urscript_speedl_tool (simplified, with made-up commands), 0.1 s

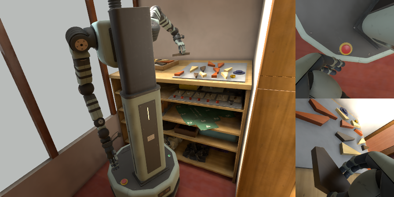R 276 232 1431, 1 100 -1, 31 -1 -95, 35, tips 13 14 104, 20 63 105, 6 61 105, -9 35 47. L -259 725 714, 49 39 -78, 21 -92 -32, 81, tips 13 10 103, 18 -89 104, 3 -90 105, -11 -90 102. Base. Camera 1144, -4 40 91, 99 10 0

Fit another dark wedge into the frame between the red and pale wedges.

right: speedl(in_tool([-0.190, -0.204, 0.002, -0.03, 0.00, 0.59]), a=5)
right: rq_move(190)
right: set_thumb([0.000, 0.000, 0.000])
right: set_index([0.000, 0.000, 0.000])
right: set_middle([0.000, 0.000, 0.000])
right: set_ring([0.000, 0.000, 0.000])
left: speedl(in_tool([0.000, 0.000, 0.000, 0.00, 0.00, 0.00]), a=5)
left: rq_move(0)
left: set_thumb([0.000, 0.000, 0.000])
left: set_index([0.000, 0.000, 0.000])
left: set_middle([0.000, 0.000, 0.000])
left: set_ring([0.000, 0.000, 0.000])
set_base([0.000, 0.000, 0.00])
